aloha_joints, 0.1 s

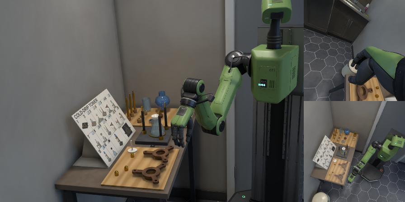R joints 42 2 108 -112 3, 595 -172 199, 1 0 -100, 100 -7 1, 30, tips 15 24 124, 24 69 126, 6 69 126, -10 40 66. Torso joints 581. Base. Camera 1596 446 780, -75 -57 -32, -58 81 -8
[0.736, 0.040, 1.880, -1.961, 0.057, 0.31, 0.015, 0.024, 0.124, 0.024, 0.069, 0.126, 0.006, 0.069, 0.126, -0.010, 0.040, 0.066, 0.581, 0.000, 0.000, 0.000]

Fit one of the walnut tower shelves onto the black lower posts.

[0.665, 0.103, 1.943, -1.966, 0.146, 0.29, 0.015, 0.025, 0.124, 0.024, 0.068, 0.126, 0.006, 0.068, 0.126, -0.010, 0.040, 0.066, 0.581, 0.000, 0.000, 0.000]
